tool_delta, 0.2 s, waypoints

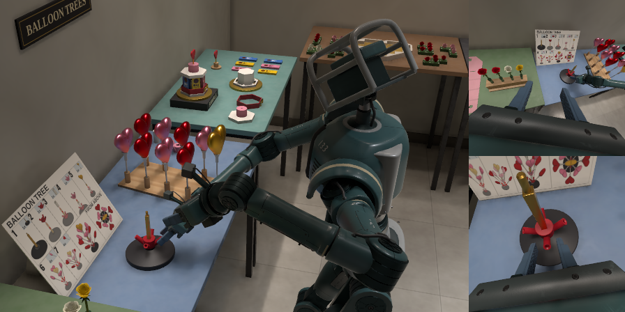R -225 1137 1403, -64 77 6, 9 0 100, 38. L -119 733 984, -62 62 48, 61 0 79, 55. Base. Camera 1217, 0 51 86, 100 -1 0

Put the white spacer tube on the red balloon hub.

R502507469500500500510 L500500500 B500500500
